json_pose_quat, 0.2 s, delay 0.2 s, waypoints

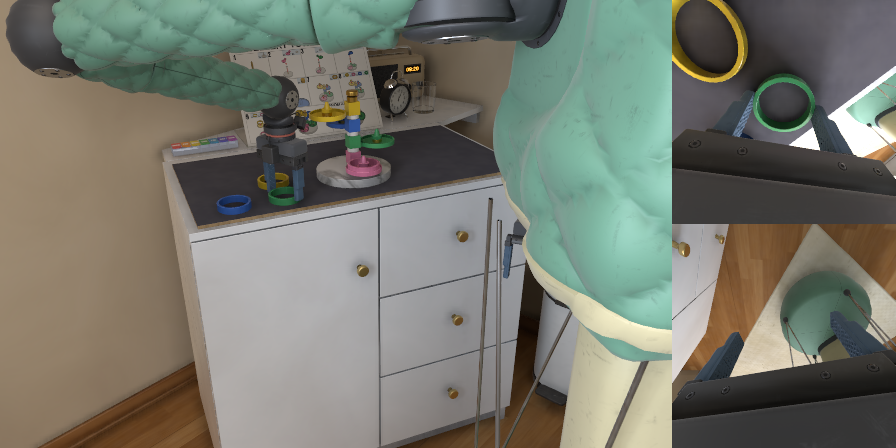R 441 -82 656, -14 10 -98, -56 -83 0, 110. L 628 433 829, 1 0 -100, -73 -68 0, 73. Camera -634 472 1329, 90 -11 -42, -13 -99 -3
{"right": {"position": [0.441, -0.082, 0.656], "rotation": [0.026, -0.953, 0.292, 0.083], "gripper": 0.110}, "left": {"position": [0.628, 0.433, 0.829], "rotation": [0.000, 0.916, -0.400, 0.003], "gripper": 0.073}}

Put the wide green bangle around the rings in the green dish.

{"right": {"position": [0.441, -0.082, 0.657], "rotation": [0.026, -0.953, 0.290, 0.082]}, "left": {"position": [0.620, 0.384, 0.881], "rotation": [0.000, 0.897, -0.443, 0.002], "gripper": 0.067}}
